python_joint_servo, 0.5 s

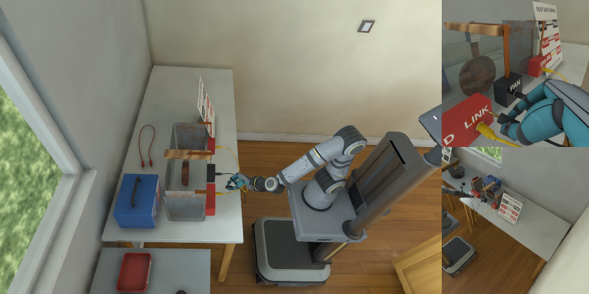R joints -18 1 -2 136 89 -37 2, 488 12 944, 67 19 -72, 27 -96 0, 2, tips 13 31 104, 13 52 105, 5 38 52. Torso joints 492. Base. Camera 591 607 1906, -5 -65 -76, -100 0 7
arm.servo_j([-0.315, 0.017, -0.036, 2.373, 1.553, -0.651, 0.032])
arm.gripper.move(0.002)
arm.move_thumb(0.013, 0.031, 0.104)
arm.move_index(0.013, 0.052, 0.105)
arm.move_middle(0.005, 0.038, 0.052)
torso.move(0.492)
base.move(0.000, 0.000, 0.000)

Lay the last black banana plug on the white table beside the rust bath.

arm.servo_j([-0.518, 0.464, 0.144, 1.889, 1.941, -1.084, 0.027])
arm.gripper.move(0.000)
arm.move_thumb(0.016, 0.048, 0.097)
arm.move_index(0.016, 0.035, 0.098)
